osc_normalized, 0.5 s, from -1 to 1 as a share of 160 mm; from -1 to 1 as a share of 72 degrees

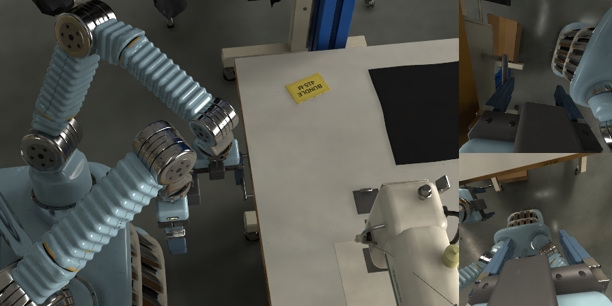R 344 -166 920, 0 0 -100, 0 -100 0, 94. L 429 35 689, 0 0 -100, -100 0 0, 84. Camera 385 -675 1964, 5 52 -85, 99 -11 -1

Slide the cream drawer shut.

[0.002, -0.001, -0.001, 0.000, 0.000, 0.000, -1.00, -0.017, -0.005, 0.240, -0.014, -0.042, -0.006, -0.80]
